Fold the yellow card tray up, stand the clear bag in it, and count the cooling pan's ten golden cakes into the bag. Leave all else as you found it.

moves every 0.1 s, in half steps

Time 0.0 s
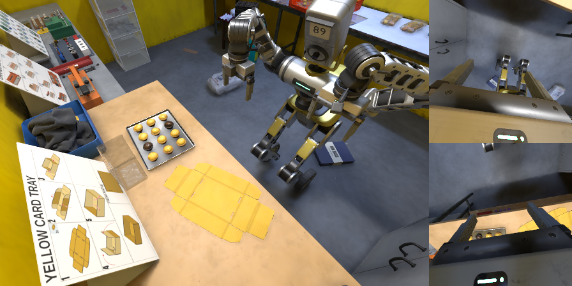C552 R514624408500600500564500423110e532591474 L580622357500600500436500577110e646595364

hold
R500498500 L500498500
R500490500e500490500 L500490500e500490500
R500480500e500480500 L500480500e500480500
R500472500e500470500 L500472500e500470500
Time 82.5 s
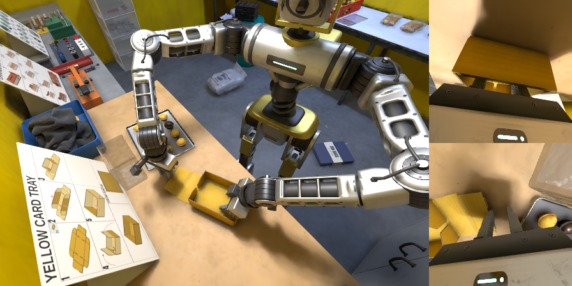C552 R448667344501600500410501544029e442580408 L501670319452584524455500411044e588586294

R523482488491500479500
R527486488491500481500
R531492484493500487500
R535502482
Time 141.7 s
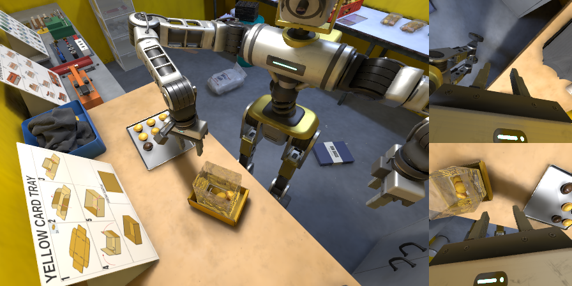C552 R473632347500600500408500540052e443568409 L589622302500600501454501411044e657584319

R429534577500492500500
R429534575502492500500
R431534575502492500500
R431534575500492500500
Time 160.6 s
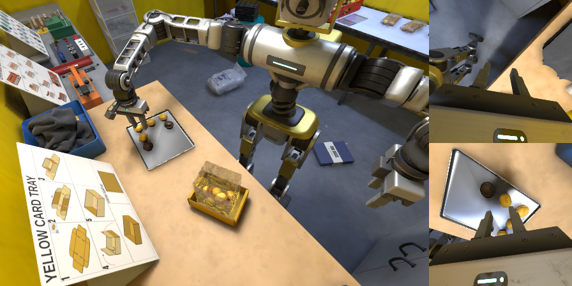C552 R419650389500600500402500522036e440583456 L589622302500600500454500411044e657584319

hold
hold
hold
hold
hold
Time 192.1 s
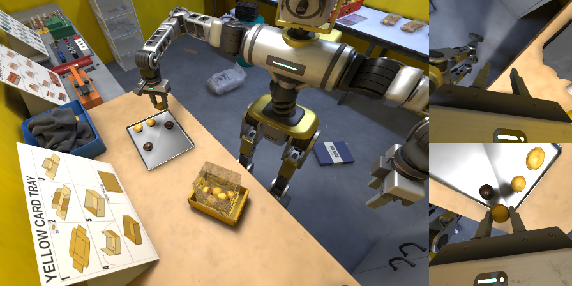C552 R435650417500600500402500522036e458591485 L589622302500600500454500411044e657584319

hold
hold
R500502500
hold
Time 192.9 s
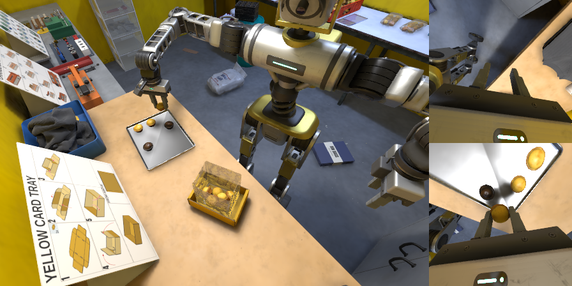C552 R435650417500600500402500522036e458591485 L589622302500600500454500411044e657584319

hold
hold
hold
hold
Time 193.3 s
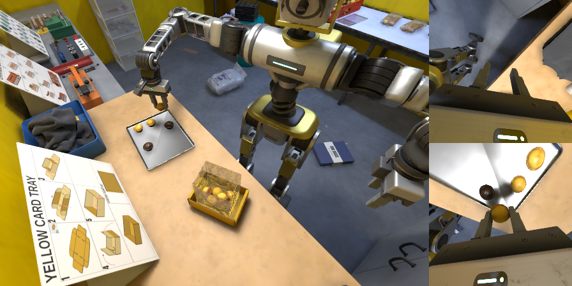C552 R435650417500600500402500522036e458591485 L589622302500600500454500411044e657584319

hold
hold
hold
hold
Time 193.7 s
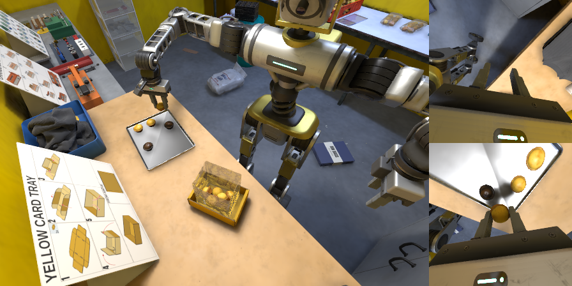C552 R435650417500600500402500522036e458591485 L589622302500600500454500411044e657584319

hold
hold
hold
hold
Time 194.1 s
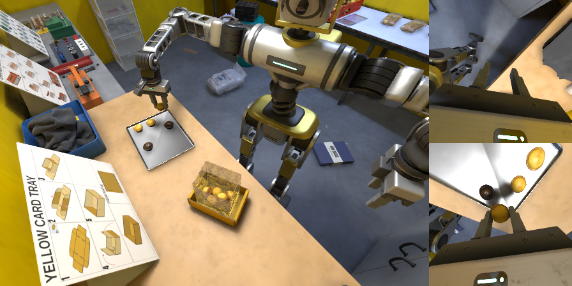C552 R435650417500600500402500522036e458591485 L589622302500600500454500411044e657584319

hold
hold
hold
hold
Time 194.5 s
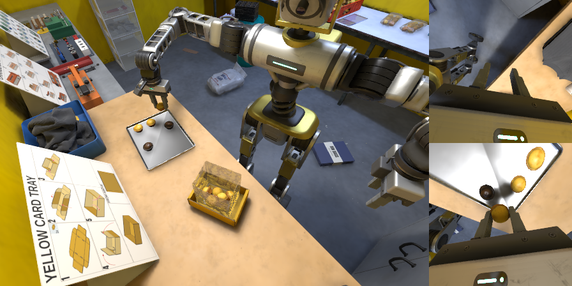C552 R435650417500600500402500522036e458591485 L589622302500600500454500411044e657584319

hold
R520490469500502500500
R540480439500504500500
R551476423500506500500
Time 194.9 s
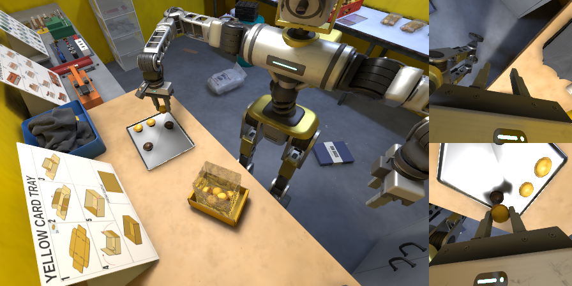C552 R440647408500600500403500524036e454589481 L589622302500600500454500411044e657584319

R554474419500508500500
R556474418500508500500
R556474418500508500500
R556474418500508498500e462464407
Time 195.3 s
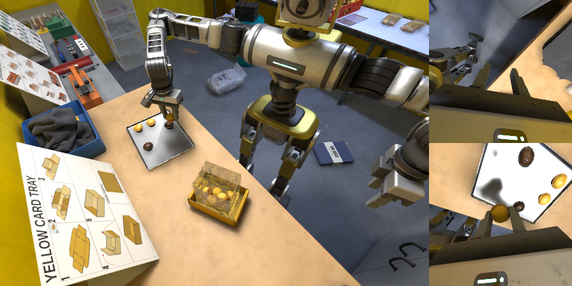C552 R452642390500600500405500530036e443584464 L589622302500600500454500411044e657584319

R556474418500508498500e471458400
R554472417500508500500
R556472418498508500500
R556472418498506500500
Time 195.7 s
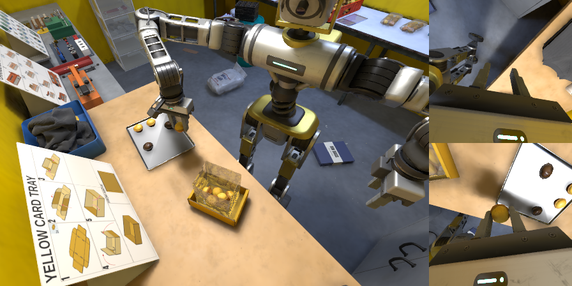C552 R464635371500600500407500536036e438575441 L589622302500600500454500411044e657584319

R554474419500506500500
R554474419500508500500
R556474418498508498500
R556474418498508498500e528474406
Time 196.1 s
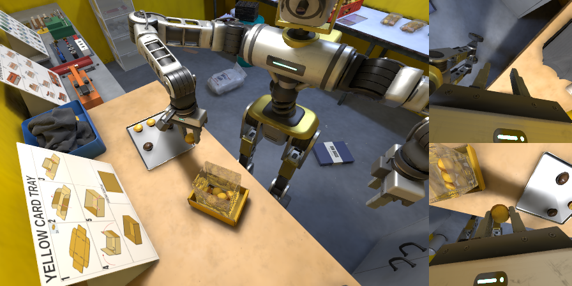C552 R476630353500600501409500541036e440570418 L589622302500600500454500411044e657584319

R556476418500506500500
R556480416498506500500
R556488416498504500500
R556496418
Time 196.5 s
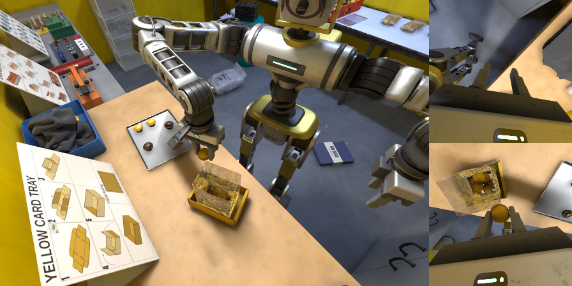C552 R488626334500600501410500544036e449566398 L589622302500600500454500411044e657584319

R553508421
R544536439
R531566462
R515584487
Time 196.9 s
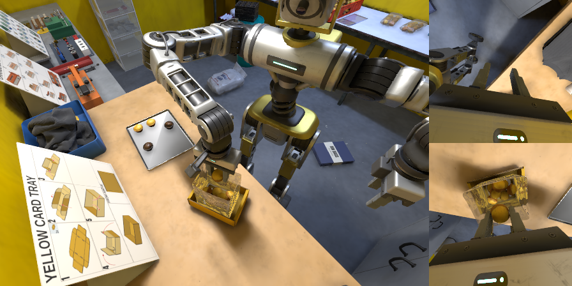C552 R497636323500600501410500544036e458570383 L589622302500600500454500411044e657584319

R506590502
R503586508
R501572508e500530494
R500542506
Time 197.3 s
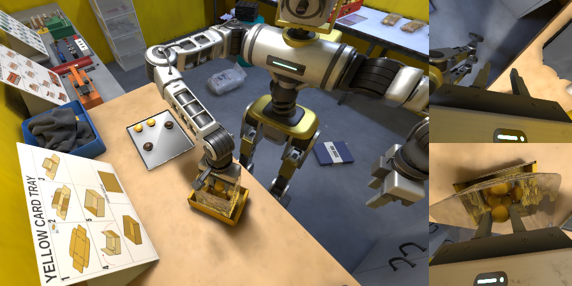C552 R498653324500600500410500544036e458579382 L589622302500600500454500411044e657584319

R500514502
R500500500
hold
hold
